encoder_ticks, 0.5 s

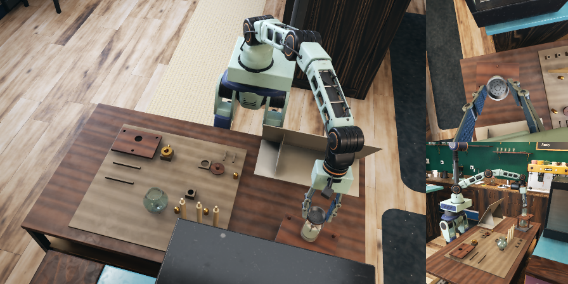R joints -31 58 -12 41 6 70 19, 691 303 1085, 21 0 -98, 8 -100 1, 57. Torso joints 445. Base. Camera 1271 115 2060, -61 -14 -78, -25 97 1
1697,2711,1912,2520,2111,2843,2269,57,445,0,0,2048

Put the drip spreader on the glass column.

1695,2731,1915,2514,2112,2825,2272,48,445,0,0,2048
